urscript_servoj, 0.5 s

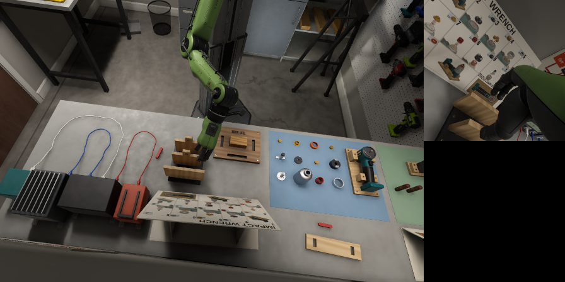R joints 20 36 82 -79 33, 530 -513 198, -14 -22 -96, 73 -68 5, 60, tips 15 9 125, 24 84 126, 6 84 125, -10 40 66. Torso joints 926. Base. Camera 827 -716 940, -37 29 -88, 50 86 7
servoj([0.3519, 0.6280, 1.4340, -1.3828, 0.5673])
rq_move(96)
set_thumb([0.015, 0.009, 0.125])
set_index([0.024, 0.084, 0.126])
set_middle([0.006, 0.084, 0.125])
set_ring([-0.010, 0.040, 0.066])
set_torso([0.926])
set_base([0.000, 0.000, 0.0000])

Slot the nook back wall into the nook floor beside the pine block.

servoj([0.5020, 0.6500, 0.9911, -1.0839, 0.3221])
rq_move(97)
set_ring([-0.010, 0.040, 0.067])
set_base([0.000, 0.000, -0.0001])
